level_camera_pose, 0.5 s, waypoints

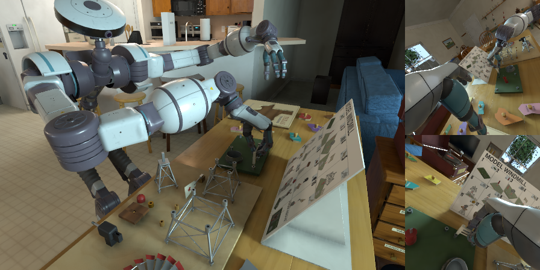R 185 410 722, 8 100 -2, 88 -8 -47, 0, tips 22 47 153, 34 65 155, 9 67 154. L 319 234 1101, 3 96 -29, -13 29 95, 119, tips 21 14 152, 30 -130 154, 6 -130 154. Camera 491, -1 44 90, 100 2 0
R546602431508600498588492453000t500500500i500500500m500500500 L580559525503596471487529595119t500500500i500500500m500500500

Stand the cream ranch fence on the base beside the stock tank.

R546604431t501511497i498494498m499495498
